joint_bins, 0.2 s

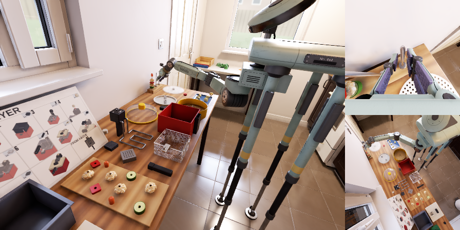R joints 67 86 -75 64 62 -62 -155, 900 -455 82, 61 -31 -73, -45 -89 0, 22. Torso joints 617. Base. Camera 248 925 546, 29 -83 -48, -93 -37 7

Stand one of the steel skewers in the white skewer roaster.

128 128 128 128 128 128 128 1 128 128 128 128
